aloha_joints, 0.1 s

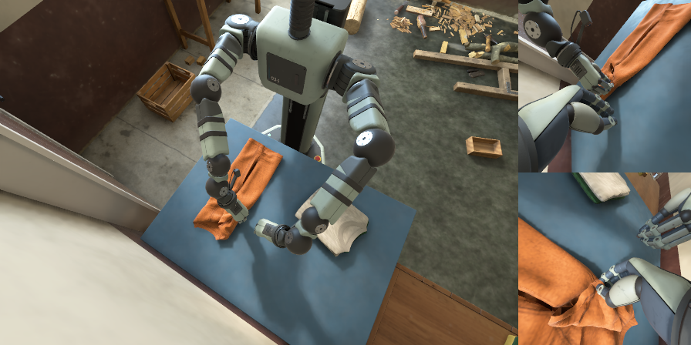R joints 102 -9 50 50 34 -36 -86, 572 64 865, -5 -24 -97, 24 94 -24, 0, tips 14 41 99, 17 51 104, 3 49 103, -11 50 103. L joints 113 29 34 66 8 -55 -102, 585 194 919, -1 0 -100, -8 100 0, 4, tips 13 -31 105, 18 -48 105, 3 -48 106, -11 -48 102. Torso joints 708. Base. Camera 690 267 1748, -30 -23 -93, -51 86 -5
[1.978, 0.498, 0.586, 1.159, 0.144, -0.962, -1.772, 0.05, 0.013, -0.031, 0.105, 0.018, -0.048, 0.105, 0.003, -0.048, 0.106, -0.011, -0.048, 0.102, 1.775, -0.156, 0.868, 0.878, 0.591, -0.624, -1.496, 0.00, 0.014, 0.041, 0.099, 0.017, 0.051, 0.104, 0.003, 0.049, 0.103, -0.011, 0.050, 0.103, 0.708, 0.000, 0.000, 0.000]

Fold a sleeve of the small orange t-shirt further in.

[1.978, 0.498, 0.586, 1.160, 0.144, -0.962, -1.772, 0.05, 0.012, -0.031, 0.104, 0.017, -0.047, 0.105, 0.003, -0.048, 0.106, -0.011, -0.048, 0.102, 1.779, -0.140, 0.876, 0.901, 0.588, -0.612, -1.496, 0.00, 0.017, 0.062, 0.086, 0.016, 0.030, 0.095, 0.004, 0.041, 0.100, -0.011, 0.047, 0.103, 0.708, 0.000, 0.000, 0.000]
